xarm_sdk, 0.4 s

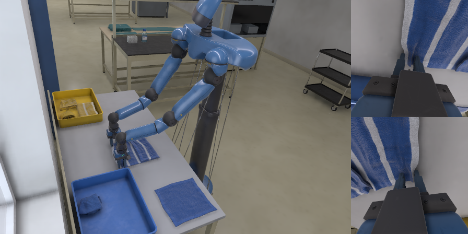R 584 -120 836, 0 0 -100, 100 -5 0, 27. L 598 110 836, 0 0 -100, -100 1 0, 26. Base. Camera 971 1324 2045, -44 -72 -54, -88 45 11
right.set_servo_cartesian([583.8, -119.7, 836.0, 179.8, 0.0, 86.9])
right.set_gripper_position(242)
left.set_servo_cartesian([598.4, 109.8, 835.9, -179.8, -0.2, -90.7])
left.set_gripper_position(231)
base.move(0.0, 0.0, 0.0)

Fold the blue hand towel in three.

right.set_servo_cartesian([575.8, -119.7, 835.0, 179.7, 0.0, 86.9])
right.set_gripper_position(89)
left.set_servo_cartesian([590.3, 109.2, 834.7, -179.8, -0.2, -90.7])
left.set_gripper_position(73)
base.move(0.0, -0.1, 0.0)
